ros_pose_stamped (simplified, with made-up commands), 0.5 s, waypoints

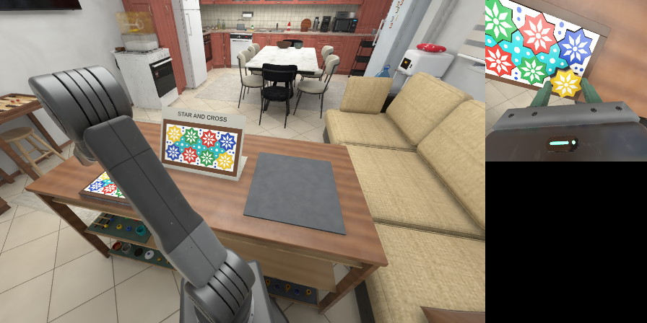R 508 303 55, 0 0 -100, -4 -100 0, 58. Base. Camera -85 -16 633, 75 -16 -64, -21 -98 0
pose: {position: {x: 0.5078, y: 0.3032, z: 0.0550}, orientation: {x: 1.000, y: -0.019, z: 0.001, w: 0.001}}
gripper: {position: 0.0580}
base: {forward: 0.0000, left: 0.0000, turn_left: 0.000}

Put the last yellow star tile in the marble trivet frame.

pose: {position: {x: 0.5083, y: 0.3070, z: 0.0521}, orientation: {x: 1.000, y: -0.018, z: 0.001, w: -0.001}}
gripper: {position: 0.0480}
base: {forward: 0.0000, left: -0.0001, turn_left: 0.000}
